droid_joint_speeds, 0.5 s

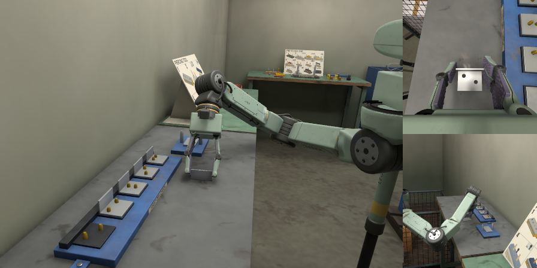R joints 71 77 -62 111 -67 94 -40, 661 -30 32, 6 59 -80, 99 -11 0, 55. Torso joints 580. Camera 660 678 364, 1 -95 -32, -100 -2 3

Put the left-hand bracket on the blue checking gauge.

[-0.09, 0.18, 0.10, -0.02, 0.02, -0.11, 0.34, 0.62, 0.000]
